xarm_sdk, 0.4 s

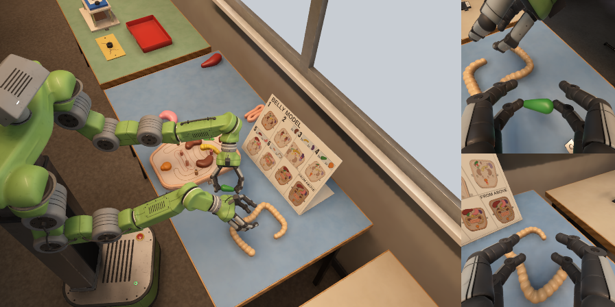R 704 -144 140, 81 -4 -59, -5 -100 0, 58, tips 18 -37 147, 18 37 147, -18 30 147, -18 -30 147. L 626 -3 113, -9 -67 -73, -99 13 -1, 66, tips 18 41 147, 18 -41 147, -18 -32 148, -18 32 147. Base. Camera 593 -752 1316, 4 61 -79, 100 -7 0
right.set_servo_cartesian([704.2, -144.0, 139.5, 179.8, -54.1, -2.6])
right.set_gripper_position(388)
right.move_thumb(18.4, -37.0, 146.5)
right.move_index(18.4, 36.6, 147.1)
right.move_middle(-18.4, 29.8, 146.9)
right.move_ring(-18.4, -29.6, 146.6)
left.set_servo_cartesian([626.5, -2.9, 113.0, -179.4, -42.7, -98.1])
left.set_gripper_position(447)
left.move_thumb(18.4, 41.1, 146.8)
left.move_index(18.4, -41.2, 147.1)
left.move_middle(-18.4, -32.1, 147.5)
left.move_ring(-18.4, 32.4, 146.8)
base.move(0.0, 0.0, 0.0)

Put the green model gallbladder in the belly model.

right.set_servo_cartesian([704.4, -146.4, 139.0, 179.8, -54.1, -2.6])
right.set_gripper_position(387)
right.move_thumb(18.4, -36.4, 146.5)
right.move_index(18.4, 36.8, 147.1)
right.move_middle(-18.4, 29.7, 147.0)
right.move_ring(-18.4, -29.8, 146.6)
left.set_servo_cartesian([626.7, -5.3, 112.5, -179.6, -42.7, -98.1])
left.set_gripper_position(445)
left.move_index(18.4, -41.0, 147.1)
left.move_middle(-18.4, -16.2, 143.9)
left.move_ring(-18.4, 16.4, 143.1)
base.move(-2.1, 10.9, 0.0)
